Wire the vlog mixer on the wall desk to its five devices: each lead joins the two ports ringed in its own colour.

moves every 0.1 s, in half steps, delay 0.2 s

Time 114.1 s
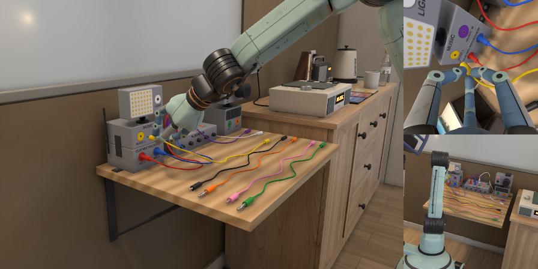C515 R473557452438569537552571453007t500483646i509502643m492502643e585469417

hold
R491500508497498500500
R483500515497496500500
R485502513
R488502506501500498500
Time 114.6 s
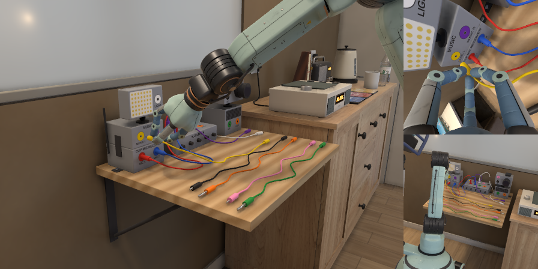C515 R472557453438570536552571453007t500483646i509502643m492502643e584469418

R490502503
R490504503503500500500
R491502505505500496500
R492498507508500493500
R489498507506500495500
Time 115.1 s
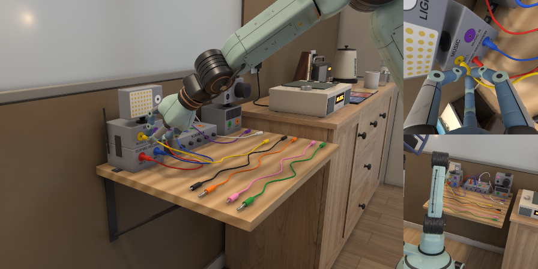C515 R469558455438570535553571453007t500483646i509502643m492502643e581471419

R489498507505500496500
R492500507504500498500
hold
hold
R492500507
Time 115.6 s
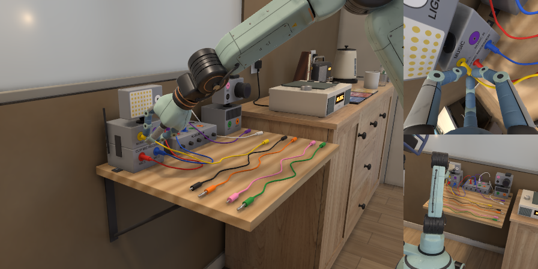C515 R467558456441571539556571457008t500483646i510505644m492504643e578472419

R488498509
R486498512
R486498512i492495496m509494494
R485500513i493493496m509492494
R482502517i494495497m508494495
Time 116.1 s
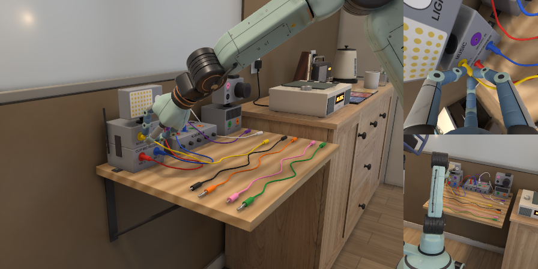C515 R466557457441571539556571457010t500483646i509507644m492506643e578473419

R479502517
R478502518
R479504517
hold
Ri496494498m505494497
